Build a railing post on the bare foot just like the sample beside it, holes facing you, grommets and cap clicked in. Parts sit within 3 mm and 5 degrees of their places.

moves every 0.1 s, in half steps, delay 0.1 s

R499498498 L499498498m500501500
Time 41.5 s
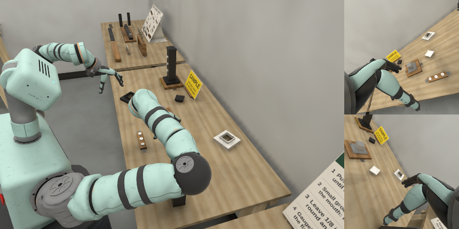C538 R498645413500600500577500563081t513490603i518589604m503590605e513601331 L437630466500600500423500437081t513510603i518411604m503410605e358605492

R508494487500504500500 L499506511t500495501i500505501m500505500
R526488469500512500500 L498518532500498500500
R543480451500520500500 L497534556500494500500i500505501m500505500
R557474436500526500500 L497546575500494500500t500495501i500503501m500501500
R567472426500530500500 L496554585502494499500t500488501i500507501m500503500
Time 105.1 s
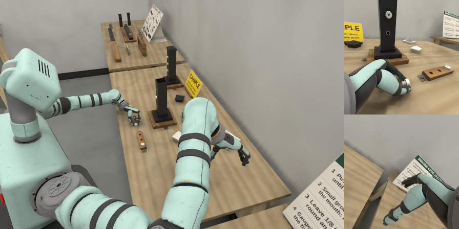C538 R543628364500600500600500499081t513490603i518589604m503590605e502600292 L453708499520563425403500474009t512477605i513448606m505463556e362669485

Lt500505500i499493500m500500501
Lt500506500i499491499m500501503
Lt501503500i500493499m500501503
Lm500501503
Lm500500502
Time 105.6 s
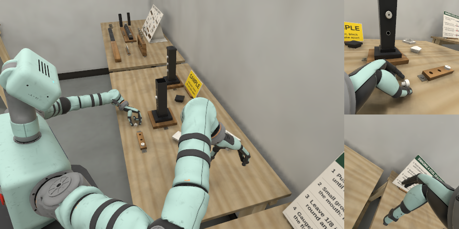C538 R543628364500600500600500499081t513490603i518589604m503590605e502600293 L453708499520563425403500474018t512483605i512440606m505464558e362669485

Lm500499503
hold
hold
L499472498502500499500m500500501
L499450498506500500500
L499458496518500505500
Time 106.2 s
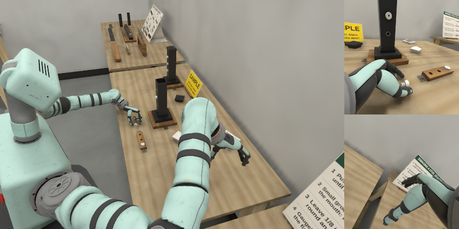C538 R544628364500600500600500499081t513490603i518589604m503590605e502600293 L453706499520563425403500474018t513482605i513439605m505463562e362668486

L498476494530502507500
L498486494536502507500
L500490494537502509500
L499492492537502509500
L498492492537500509500
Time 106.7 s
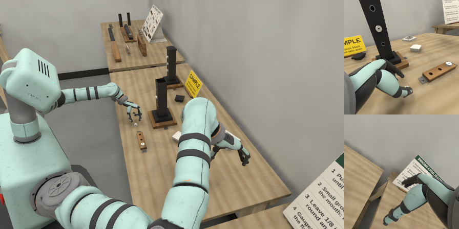C538 R543628364500600500600500499081t513490603i518589604m503590605e502600293 L453701498515582445403500475018t513482605i513439605m505464562e356660489

L498492494538500509500
L500492494538502507500
L499492492537502509500
L499492492537502509500
L500494494537502509500
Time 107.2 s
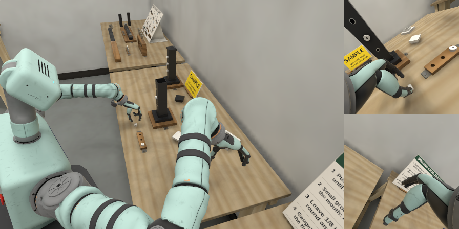C538 R543628364500600500600500499081t513490603i518589604m503590605e502600293 L453700498507597477403501476018t513482605i513439605m505464562e354652492

L499494492537502509500
L499494492537502509500
L499496492538500509500
L499496492538500509500
L500494494537502509500
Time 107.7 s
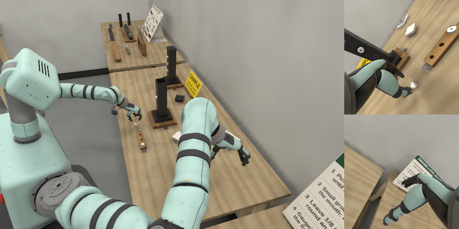C538 R543628364500600500600500499081t513490603i518589604m503590605e502600293 L453699497498599512403501478018t513482605i513439605m505464562e357651492

L498494494537502509500
L499496492537502509500
L499498492537502509500
L498500494532500509500
L499512496523500505500
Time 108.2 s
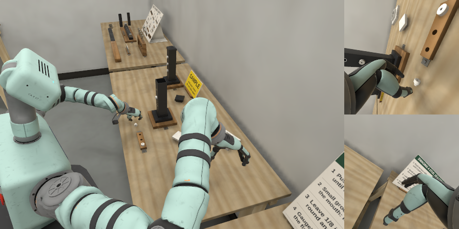C538 R544628364500600500600500499081t513490603i518589604m503590605e502600293 L453699496491588546402500480018t513482605i513439605m505464562e362655492

L499520496513500502500
L497514499
L497504499503500501500
hold
hold
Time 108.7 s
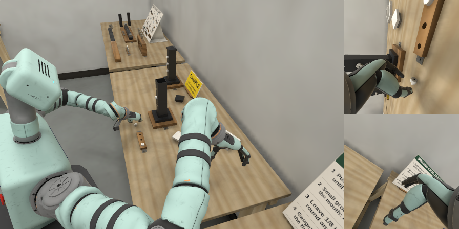C538 R544628364500600500600500499081t513490603i518589604m503590605e502600293 L453702496488582556402500479018t513482605i513439605m505464562e365659490

L499512498499502498500
L499524498
L497526499
L497520499
L497510499
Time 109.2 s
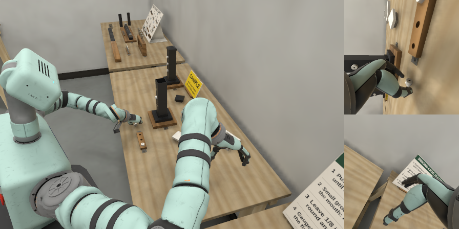C538 R544628364500600500600500499081t513490603i518589604m503590605e502600293 L453706496489582556402500480018t513482605i513439605m505464562e364661489

hold
hold
Lt500496500i500503500
Lt500493500i500505500
Li500505500
Lt500494500i500505500
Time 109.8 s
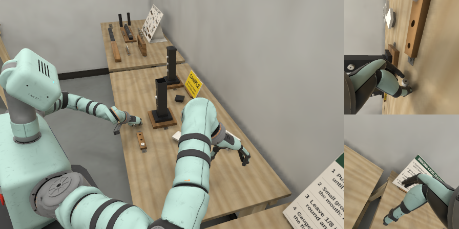C538 R544628364500600500600500499081t513490603i518589604m503590605e502600293 L453708496489582556402500480014t513479605i513441605m505464562e364662489

Lt500494500i500505500
Lt499495500i500505500
hold
Lt500496498i500505498
Lt501491497i501509497m500500498
